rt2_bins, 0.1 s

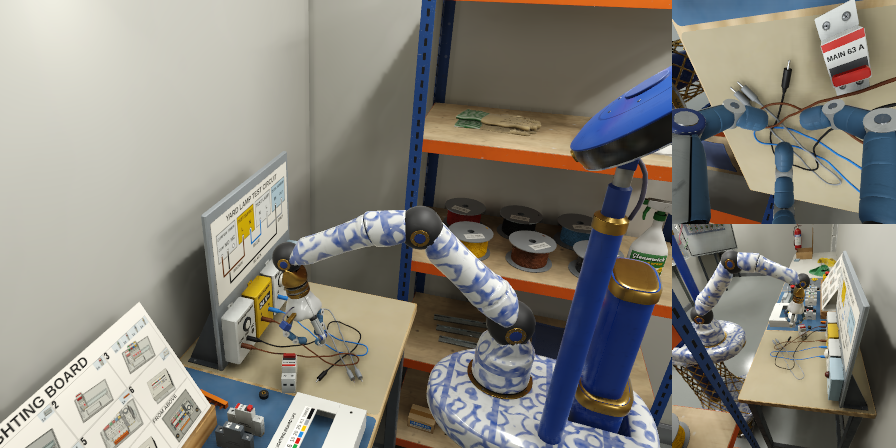R 526 103 118, -25 -5 -97, 80 -57 -18, 32, tips 0 -24 132, 21 12 133, -21 12 133. Base. Camera 119 1094 1013, 30 -84 -46, -94 -34 1

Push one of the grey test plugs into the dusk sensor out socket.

0 123 126 128 129 123 103 198 128 128 128 128 128 128 128 128 128 128 128 128
